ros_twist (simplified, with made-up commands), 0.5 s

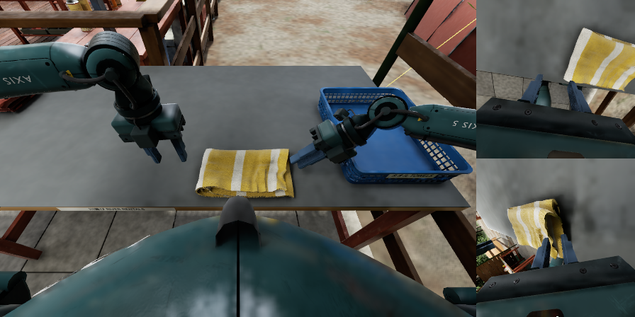R 411 -158 836, 1 65 -76, 1 -76 -65, 22. L 375 152 904, 0 -9 -100, 0 -100 9, 49. Base. Head 0 52. Camera 104 0 1242, 62 0 -79, 0 -100 0

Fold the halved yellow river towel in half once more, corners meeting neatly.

right_twist: {linear: {x: -0.030, y: -0.017, z: 0.016}, angular: {x: -0.03, y: 0.00, z: 0.00}}
right_gripper: {position: 0.022}
left_twist: {linear: {x: 0.000, y: 0.000, z: 0.000}, angular: {x: 0.00, y: 0.00, z: 0.00}}
left_gripper: {position: 0.049}
cmd_vel: {linear: {x: 0.000, y: 0.000}, angular: {z: 0.000}}
head: {pan: 0.00, tilt: 0.00}
